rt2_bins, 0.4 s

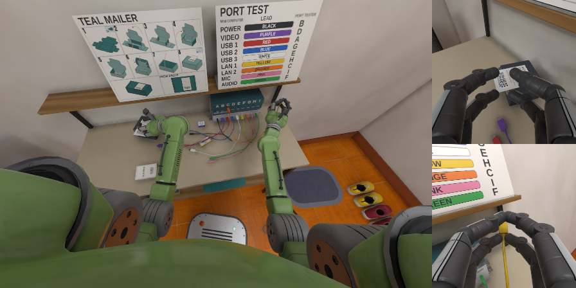R 671 -235 242, 95 -29 5, -29 -95 -12, 0, tips 18 -2 147, 18 6 148, -18 8 147, -18 -10 147. L 495 405 187, 31 83 -47, 94 -35 0, 13, tips 18 15 146, 18 -14 147, -18 -14 147, -18 15 147. Base. Camera 100 9 734, 52 7 -85, 13 -99 0

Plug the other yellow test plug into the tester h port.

0 148 161 128 119 142 181 255 128 128 128 128 128 128 128 128 128 128 128 128 128 128 128 128 128 128 229 128 128 128 128 128 128 128 128 128 128 128 128 128 128 128
